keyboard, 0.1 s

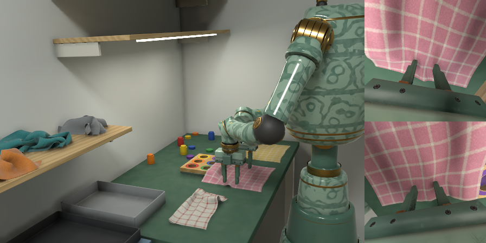R 236 566 1468, 0 100 0, -90 0 43, 39. L 159 566 1313, 0 100 0, 90 0 -44, 38. Base. Camera 579, -1 24 97, 100 5 0

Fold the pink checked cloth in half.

R> x1 L> x1
